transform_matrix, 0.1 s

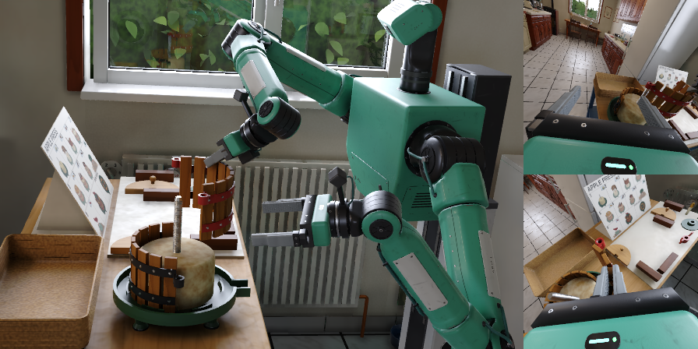R 557 45 309, 54 -56 -63, -72 -70 0, 9. L 539 417 313, 88 -42 -20, -40 -91 13, 110. Base. Camera 889 1539 801, -27 -91 -32, -96 26 7
right matrix: 0.441 -0.715 0.543 0.557 -0.446 -0.699 -0.559 0.045 0.779 0.004 -0.627 0.309; gripper: 0.009
left matrix: 0.233 -0.404 0.884 0.539 0.031 -0.906 -0.422 0.417 0.972 0.126 -0.198 0.313; gripper: 0.110
base: 0.000 0.000 0.000

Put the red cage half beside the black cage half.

right matrix: 0.390 -0.786 0.479 0.548 -0.496 -0.618 -0.610 0.085 0.776 0.001 -0.631 0.278; gripper: 0.000
left matrix: 0.233 -0.405 0.884 0.539 0.031 -0.906 -0.423 0.417 0.972 0.126 -0.198 0.313
